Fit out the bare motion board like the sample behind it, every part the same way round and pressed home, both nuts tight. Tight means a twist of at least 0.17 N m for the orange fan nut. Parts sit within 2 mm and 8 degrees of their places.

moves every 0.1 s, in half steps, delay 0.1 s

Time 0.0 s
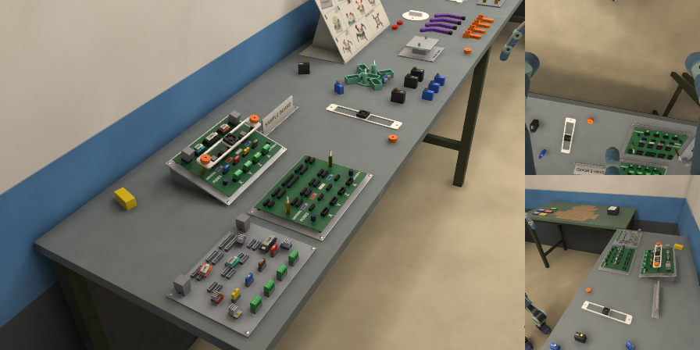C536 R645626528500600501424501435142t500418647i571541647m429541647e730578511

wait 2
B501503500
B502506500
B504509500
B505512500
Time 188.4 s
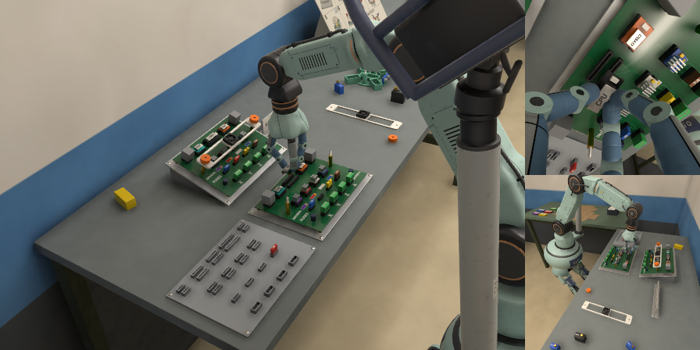C536 R509687525509599495592489463007t500477646i505503648m495502647e565596474

hold
hold
hold
R503510503507508499500
R502522506513514497500
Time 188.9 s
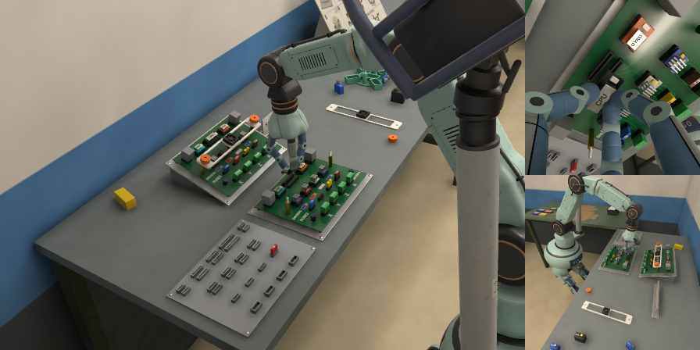C536 R509687525509599495592489463007t500477646i505503648m495502647e565596474

R501528504
R501530502
R500518500
hold
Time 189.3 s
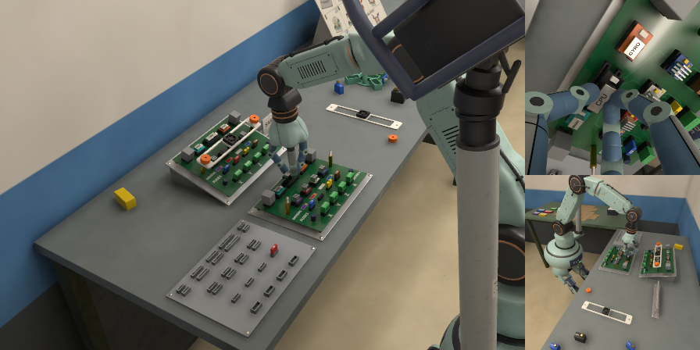C536 R509692526511599500590490457007t500477646i505503648m495502647e564596474

R500500500
hold
hold
R500500500499500498500
R500502500496500495500
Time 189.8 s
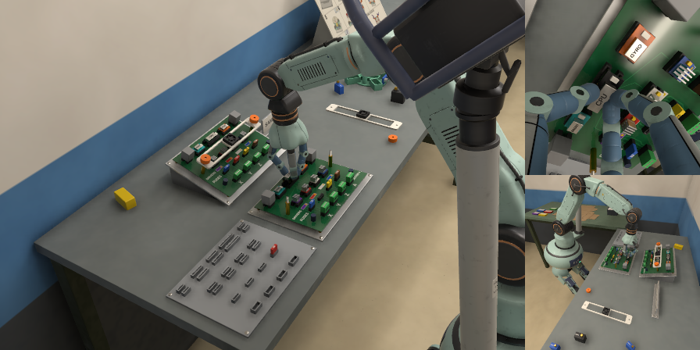C536 R509693526511599500590490457007t500477646i505503648m495502647e564597474

R500506500
R498510501
R500516500
R500524500
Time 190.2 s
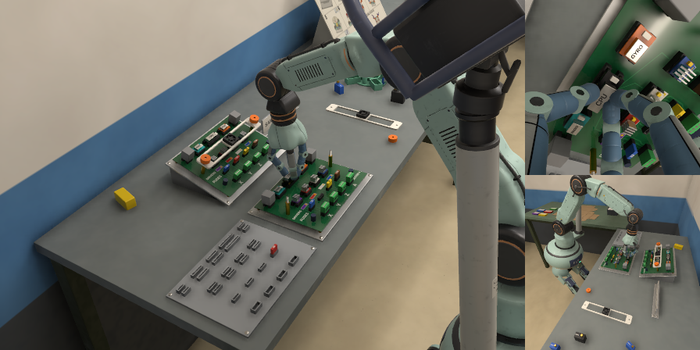C536 R509694526512599498590488457007t500477646i505503648m495502647e563598475

R500534500
R502540499
R500534500
R500532500
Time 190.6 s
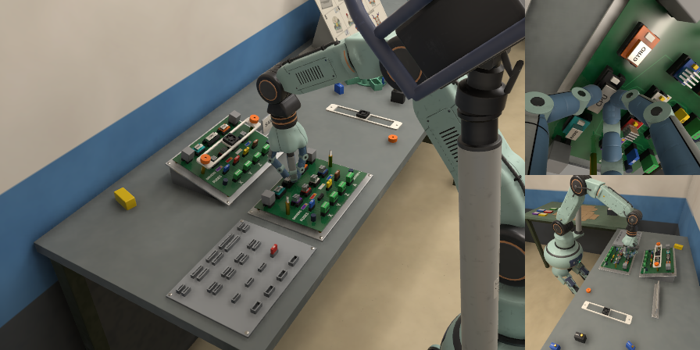C536 R509696526512599499590489457005t500479645i505503648m495502647e563598475

R500522500
R502512499
R502504499
R502498499
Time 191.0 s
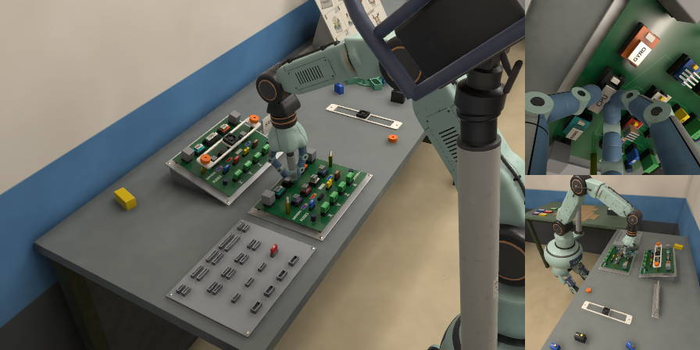C536 R509696526512599499590489457006t500479645i505503648m495502647e563598475

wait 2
Rt500509497i484490489m516492490
Rt500503499i494497497m506497497
Rt500499500i501501500m499501500
Rt500497500i503502500m497502500
Rt500496500i504503500m496503500
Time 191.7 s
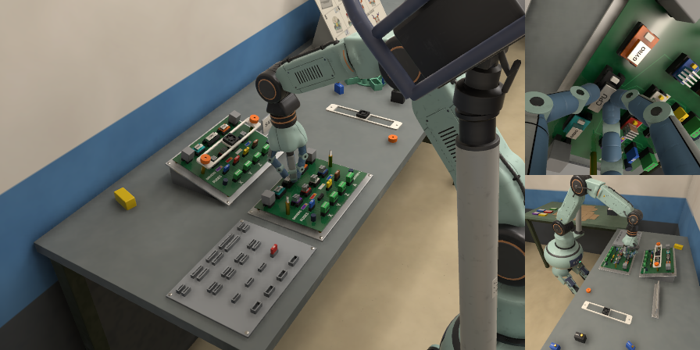C536 R509695526512599498590488457008t500477646i506503649m493502648e563598475

Rt500487500i517510498m484510499
Rt500486500
Rt500492501i513507499m488508499
R499496498t500502501i506503500
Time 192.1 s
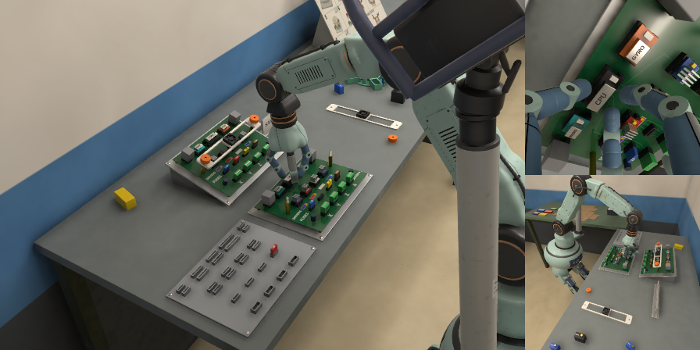C536 R510695525513599498590488457034t500465646i517510647m482509647e563598475

R499480496500496500500t500508501m499502500
R497464490500486500500t500510500
R494464477496462501500
R491472461493434504500
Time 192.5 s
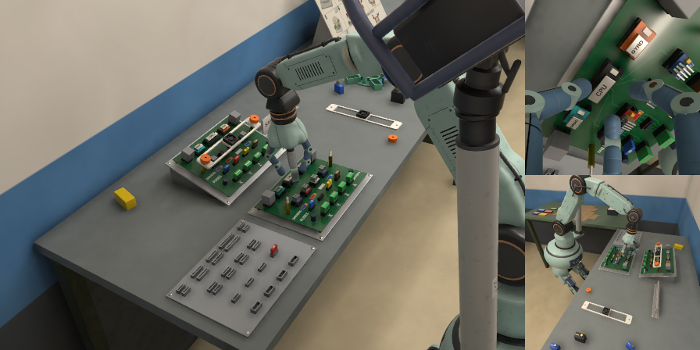C536 R509691524513599499591488462039t500470647i523513647m477513647e564597474

R489482447491416505500
R489484437490406506500
R487486435490402506500
R486490433491402505500
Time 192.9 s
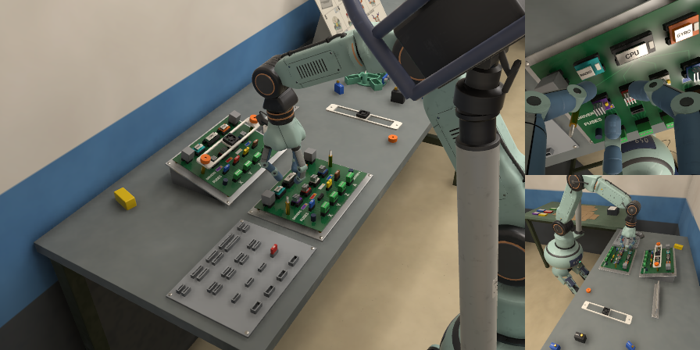C536 R507686513510599499597490520036t500474647i523513647m478513647e567592468

R486494431492402506500
R486496431492402506500
R486498431494400505500
R486500431494400505500
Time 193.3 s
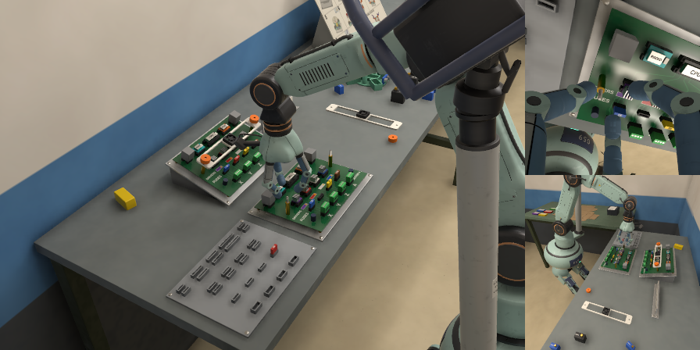C536 R504685499507600500558496581036t500474647i523513647m478513647e570588461

R486502431494402505500
R486504431495402504500
R486508433495402504500
R486510436497402505500
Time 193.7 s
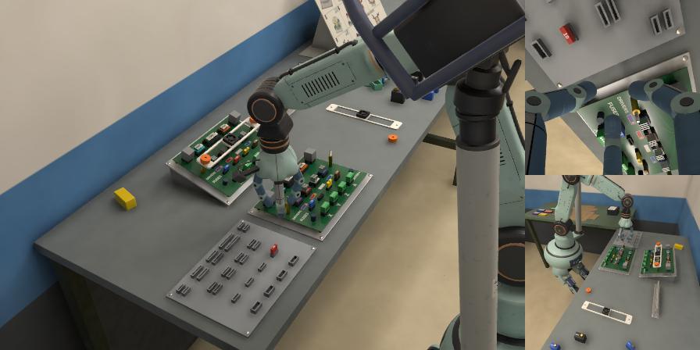C536 R500685483504600500486500599036t500474647i523513647m478513647e573586456

R487512441498404504500
R491516445498412504500
R492524460500436503500
R495526475498464501500
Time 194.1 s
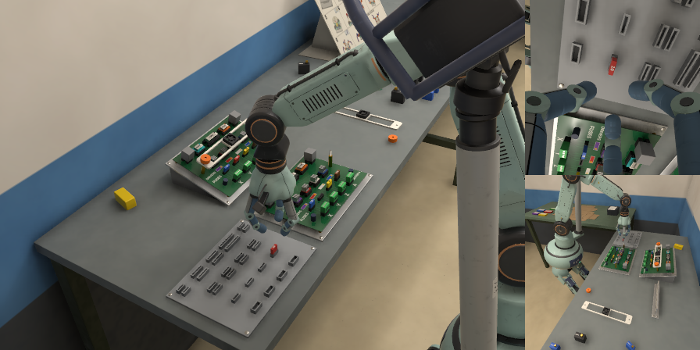C536 R498687471501600501430500571036t500474647i523513647m478513647e573585453

R498518491498484501500
R499506498
R500500500500500500500
hold
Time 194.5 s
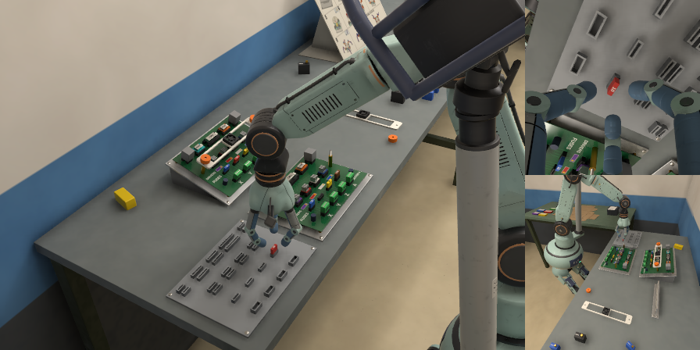C536 R497692467500600500414500552036t500474647i523513647m478513647e572585453

R500504500t500505500i496497500m504497500
R496516501t500509497i488493495m512493495
R494530502497500500500t500504500i496498499m503498500
R496532501t500511496i485491493m514492493
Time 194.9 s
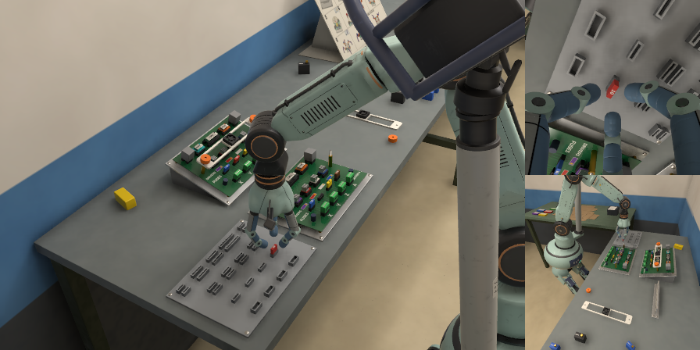C536 R496694467500600500414500552022t500480645i517509645m484509645e570586453

R498526501t500497501i502501501m497501501
R500514500t500497501i504502502m496502502
hold
hold
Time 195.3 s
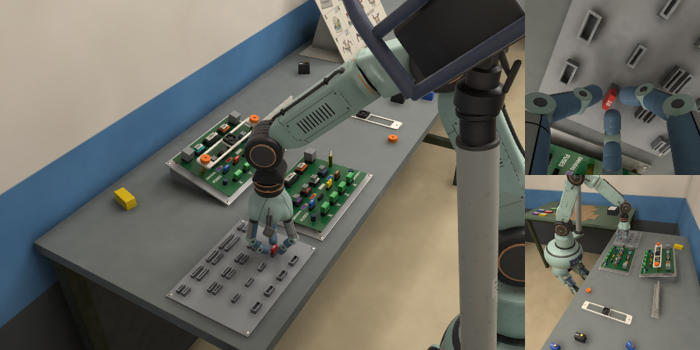C536 R496699467500600499414501552022t500479646i516509645m484509645e567588454

hold
Rt500504500i496498500m504498500
Ri496498500
Ri496498500m505497500
Rt500504500i496498500m504497500
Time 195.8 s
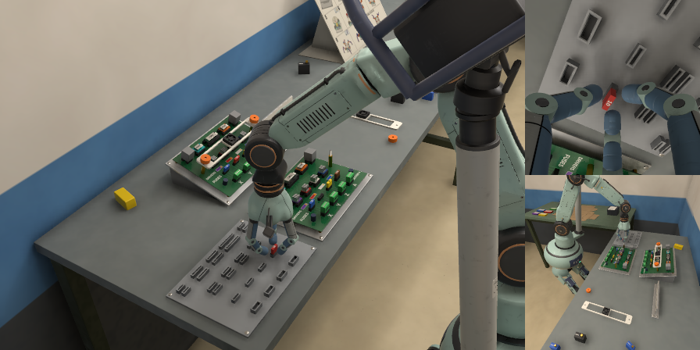C536 R496698467500600499414501552021t500481646i516509646m484509647e567587454

Ri496498500m504497500
Rt500504501i496498500m505497500
Rt500504501i496497500m505498500
Rt500504500i496497500m505498500
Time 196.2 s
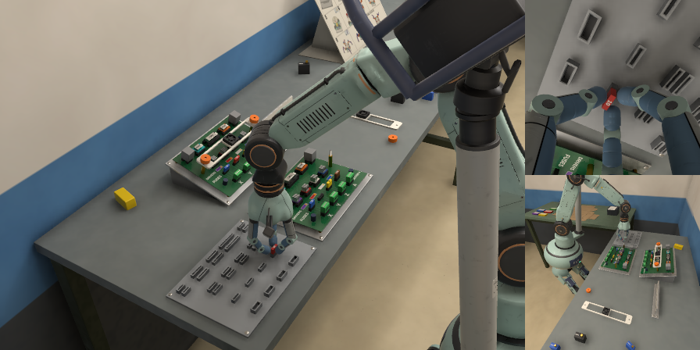C536 R496698467500600499414501552011t500485646i512507647m489506647e567587454

Rt500501499i499499499m502499499
Rt500515491i482489487m518489487
Rt500528481i468481471m531481470
Rt500535472i463478459m537477457
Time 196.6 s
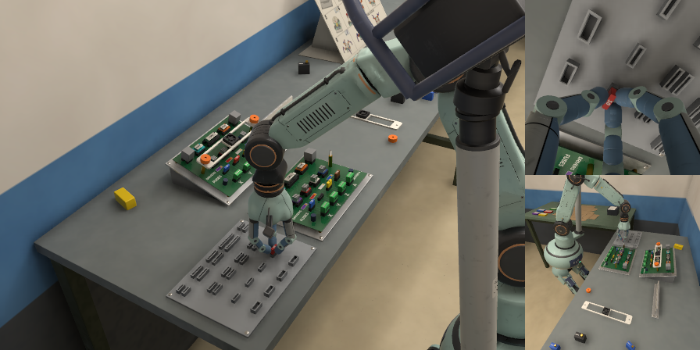C536 R496698467500600499414501552004t500487646i508505645m494505646e567587454

R500498500t500534474i465479461m536478459
R500492500
R500486500m535477460
R500482500
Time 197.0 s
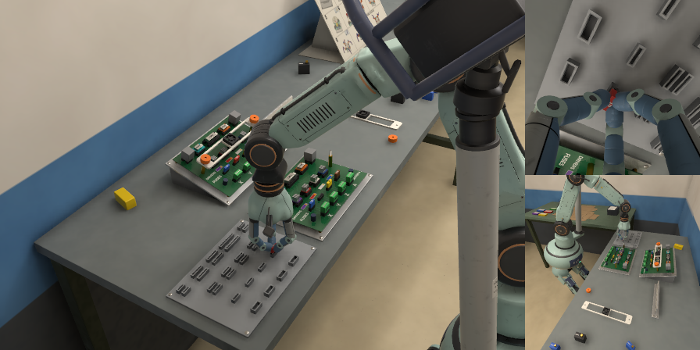C536 R496698467500600499414501552000t500490645i505505644m496505644e568587454

R500486500
hold
R500498500
hold
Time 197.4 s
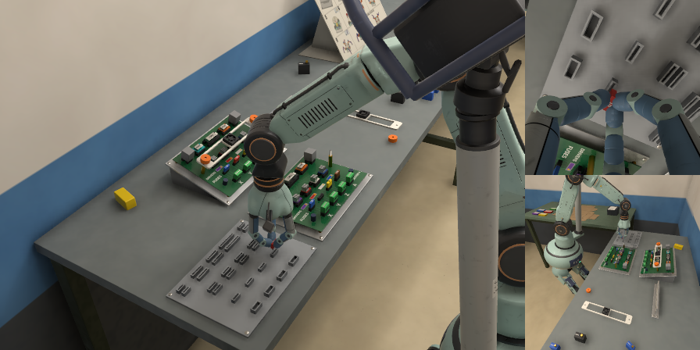C536 R496695467500600499414501552000t500490645i505505644m496505644e569587454

hold
R506484510
R516470526
R531468550
R543474571500502500500
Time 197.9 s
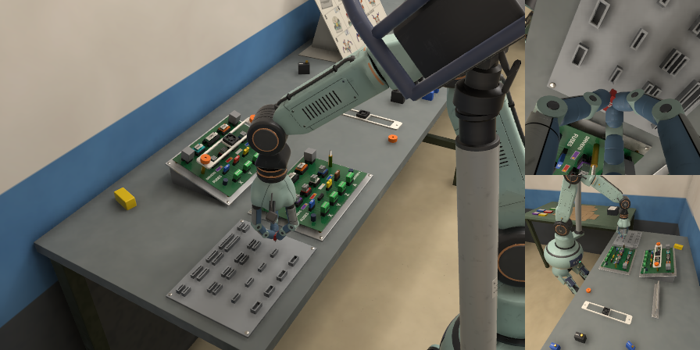C536 R498691471500600499414501552000t500490645i505505644m496505644e572586454

R553482586
R560488593502502499500
R561496598503504497500
R561502598
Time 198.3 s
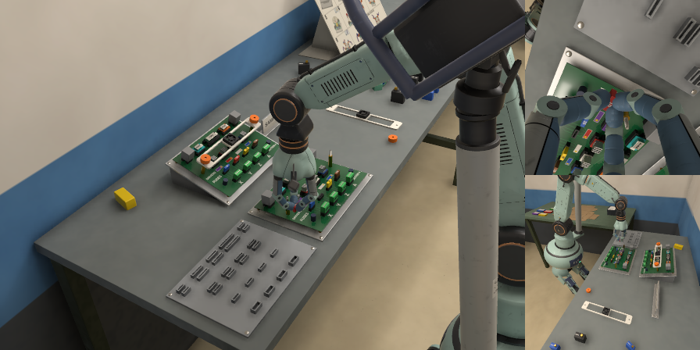C536 R510687490500600499415500553000t500490645i505505644m496505644e579583456

R555508587502502499500
R547514578502502499500
R532524554
R519528529
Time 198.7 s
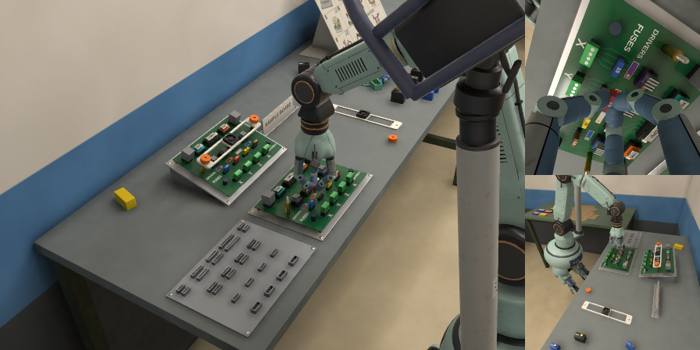C536 R522689508500600499416501555000t500490645i505505644m496505644e580584460

R507520512
hold
R500500500
hold
hold
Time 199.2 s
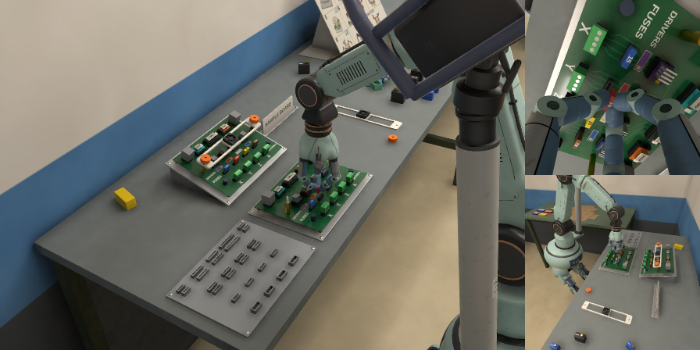C536 R523693511501600499416501555000t500490645i505505644m496505644e579585462

R502506499
R506510498499498498500
hold
hold
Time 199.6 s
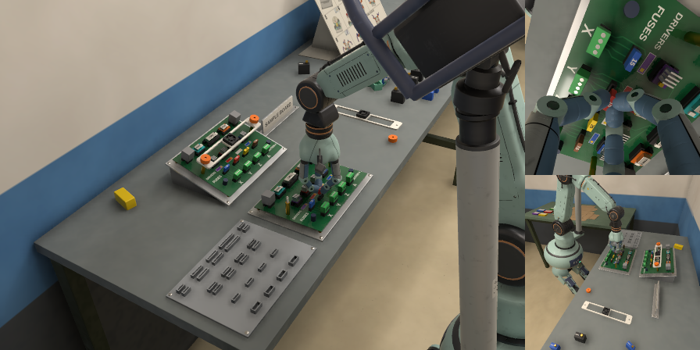C536 R524694510501600499416502554000t500490645i505505644m496505644e579585462

hold
R500502500
R500504500500502503500
R500508500
R501510502498500501500
R501514502
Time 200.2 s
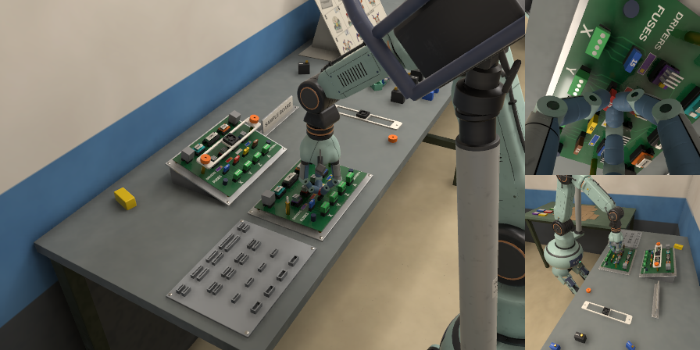C536 R524695510500600499416501555000t500490645i505505644m496505644e579585462

R500520500
R500526500
R500530500t500532476i466478462
R500526500
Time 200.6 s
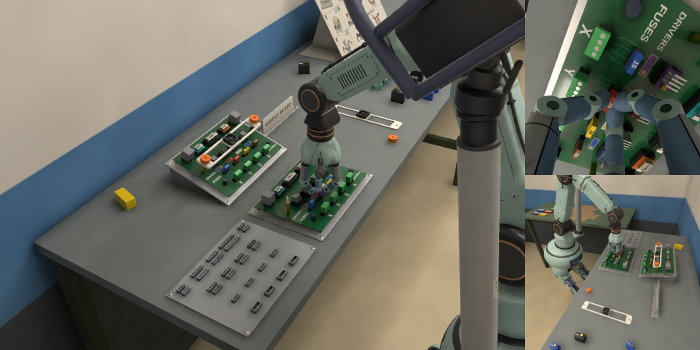C536 R524697510500600499416501554000t500490644i505505643m496505644e578586463

R500524500
R500516500
R500508500
R500504500
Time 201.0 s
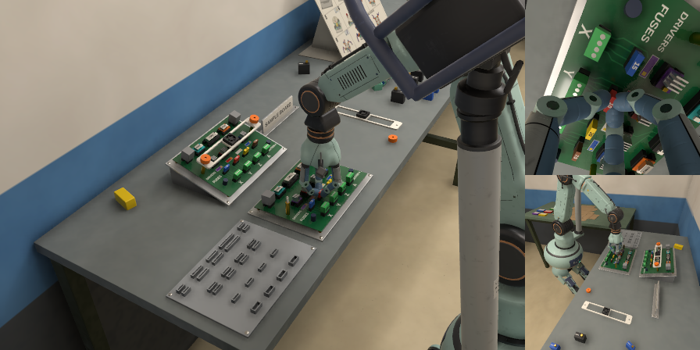C536 R524697510500600499416501555000t500490644i505505643m496505644e578586463

R500500500
R500500500
R500500500
Rt500532475
hold
Rt500525483i472482474m529481472
Rt500509495i489493493m511493492
Rt500499500i501500500m499500500
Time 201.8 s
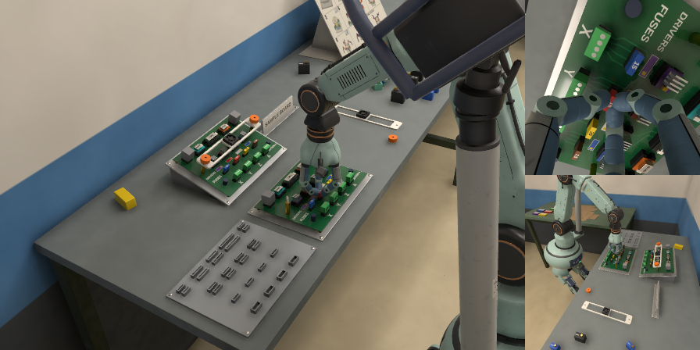C536 R524696510500600498416501555000t500490645i505505644m496505644e578585463

Rt500497500i502502500m498501500
Rt500497500i503502500m497501500
hold
hold
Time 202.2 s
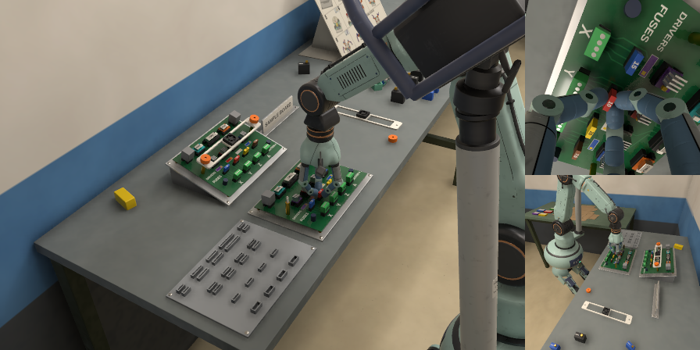C536 R524696510500600498416501555007t500486645i508507644m493507645e578585463

Rt500501500m499500500
R500496500
R502476499
R502458499500498500500
R506464495503496500500i501500500m497501500
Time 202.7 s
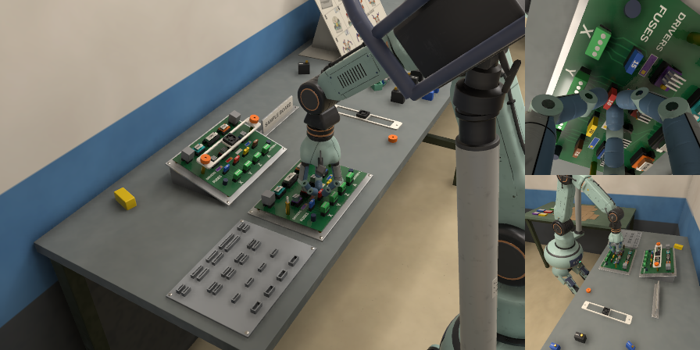C536 R524696510500600498416501555008t500486645i509508644m492507645e579585462

R510480494503494500500t500498501i503501501m495501501
Rt500497501i505501501m494501501
R502498499502498499500t500497501i505501502
Rm497501501
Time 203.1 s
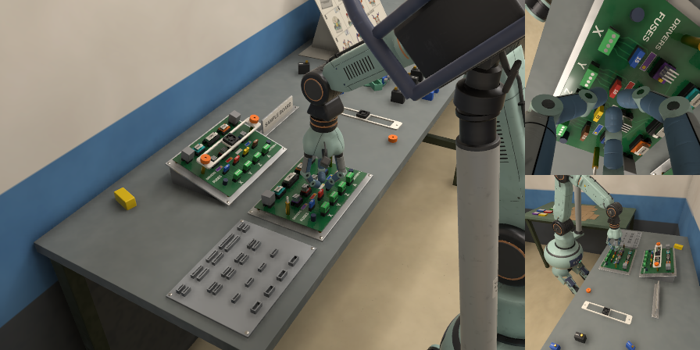C536 R526689509500600500414500552013t500485646i511508645m488508645e583583459

hold
Rt500510500i491495500m509495500
Ri491495499
Rt500509499i492495499m508495499
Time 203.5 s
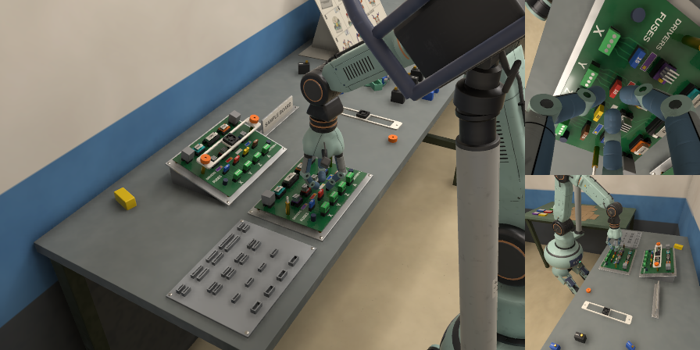C536 R526689509500600500414500551015t500485646i513508647m486508646e583583459

hold
hold
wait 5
R500510500
R500518500497500500500
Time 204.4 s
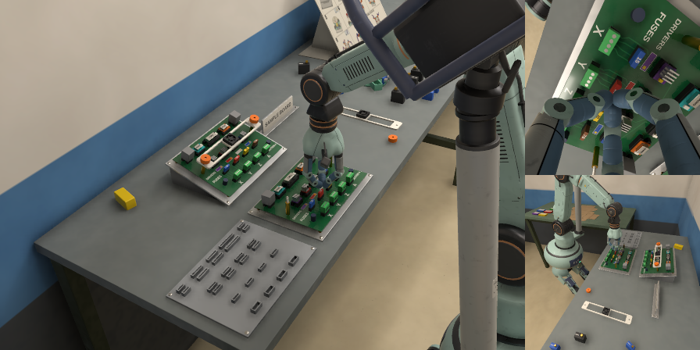C536 R526689509500600500414500551000t500492646i507504646m493504646e582583459

R500520500
R500518500500500500500
R500518500
R500520500i498499499m503499499
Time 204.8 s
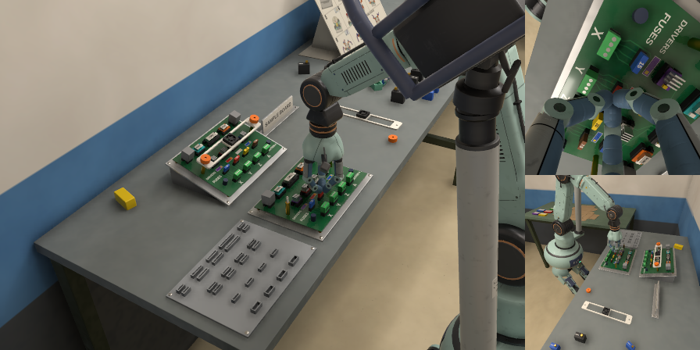C536 R526693509500600499414501552000t500492646i507504646m493504646e581584460

R500528500i497499499m504498499
R502534499i495499499m505499499
Ri495500500m505500500
R502528499i495502502m505501502
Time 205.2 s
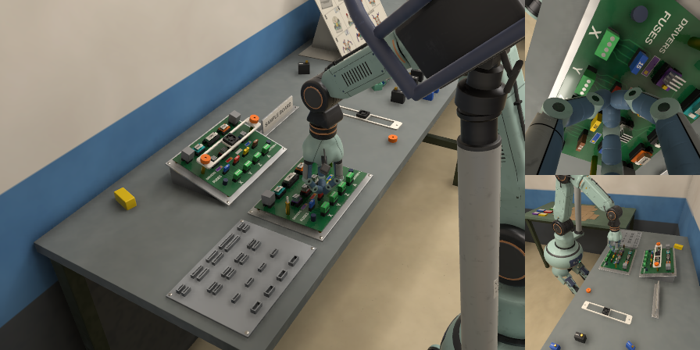C536 R525693509499600500414499552000t500491647i506502644m494502644e581584461

R502514499i494502502m506502502
R502500499
R500488500i500501500m500501500
R500478500m500500498
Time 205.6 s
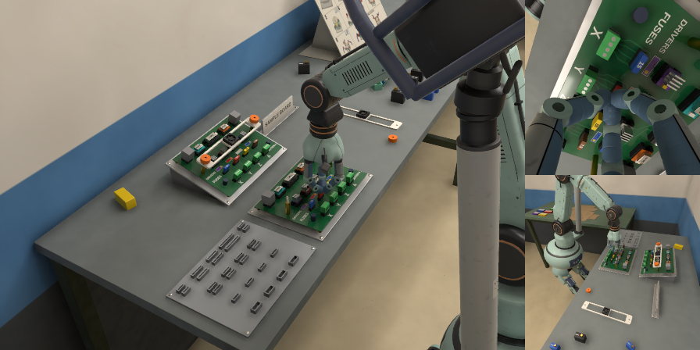C536 R526692509500600500414500552000t500491647i506503647m494503647e581584460

R500474500
R502478499
hold
hold
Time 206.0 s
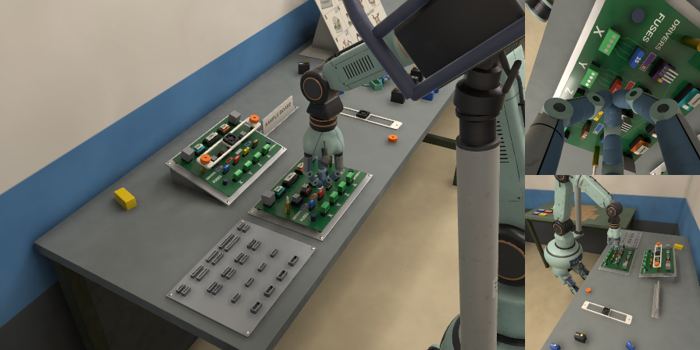C536 R526688509500600500414501552000t500492646i507504647m493504646e583583459

Ri498499499
hold
R500496500
R501482502
R502464506
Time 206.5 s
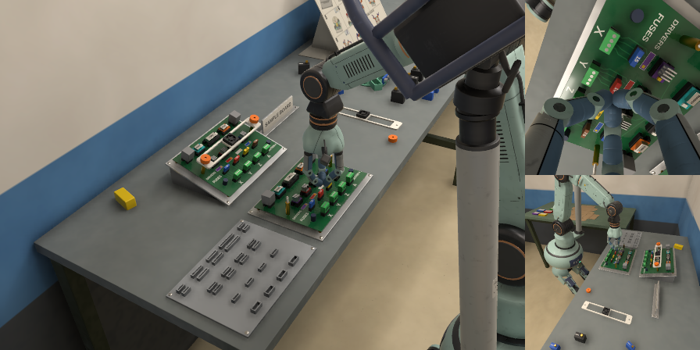C536 R526687509500600500414501552000t500492646i507504647m493504646e583583459

R508452516
R517452527
R522466536
R522484539
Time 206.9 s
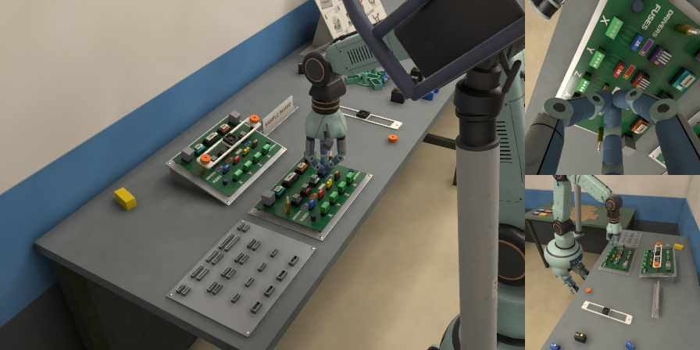C536 R528678513500600500414501552000t500492646i507504647m493504646e585582457

R515496524
R505500509501500502500
hold
hold
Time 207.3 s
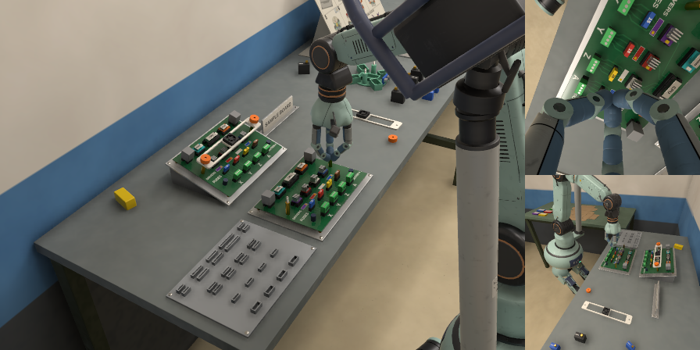C536 R531676518500600499414500552000t500492646i507504647m493504646e586582458

B501499500
B507495500
B517487500
B526480500
